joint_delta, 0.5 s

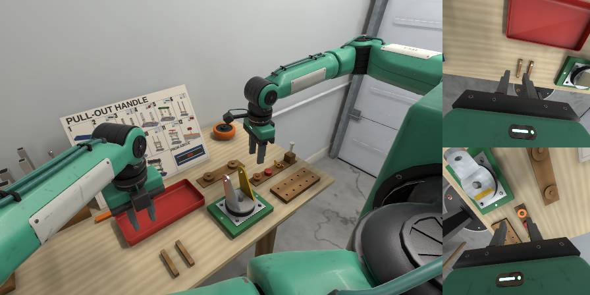R joints 87 29 -96 109 85 -83 10, 513 -66 132, 0 0 -100, 95 -33 0, 44. L joints 88 65 -95 118 86 -84 51, 495 318 149, 0 0 -100, -4 -100 0, 28. Torso joints 608. Base. Camera 103 403 598, 64 -51 -58, -64 -77 -2

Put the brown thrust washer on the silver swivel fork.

R453521452475441559307497 L499500499500499501500500 T501
